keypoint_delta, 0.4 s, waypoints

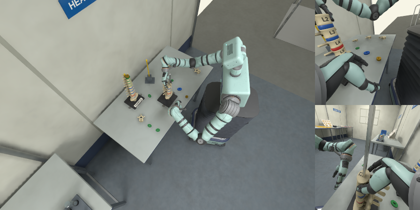R 54 1120 767, 46 79 -41, -64 -4 -77, 27, tips 13 11 104, 13 64 105, 6 38 53. L 167 1262 648, 55 82 15, 24 1 -97, 41, tips 13 -3 104, 13 -76 106, 5 -36 62. Base. Camera 2056, -3 89 46, 100 4 0

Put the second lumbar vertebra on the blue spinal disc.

R500499500502501504497500497t500499500i500501500m500500500 L500500500499500504501500496t501499500i500500500m500500500
